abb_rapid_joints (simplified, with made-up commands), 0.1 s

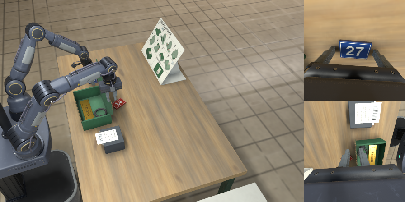R joints -17 33 -4 60 -17 92 -74, 541 -170 252, 0 0 -100, -100 3 0, 26. L joints 5 35 -8 93 -17 41 -13, 532 298 16, 16 -4 -99, 22 98 0, 108. Torso joints 430. Base. Camera 294 -1240 1350, 29 64 -72, 92 -38 3
T_ROB_R: MoveAbsJ [-17.5,32.9,-4.1,60.3,-17.2,91.7,-74.2], v10, fine, tool0;
T_ROB_R: g_MoveTo 25.6;
T_ROB_L: MoveAbsJ [4.7,34.7,-7.9,92.9,-17.1,40.8,-13.4], v10, fine, tool0;
T_ROB_L: g_MoveTo 107.5;
Set_torso [429.9];
Set_base [0.0,0.0,0.0];

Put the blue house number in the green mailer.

T_ROB_L: MoveAbsJ [4.9,35.1,-7.9,92.9,-17.0,40.5,-13.5], v40, fine, tool0;
T_ROB_L: g_MoveTo 67.6;
Set_base [0.0,-0.2,0.0];
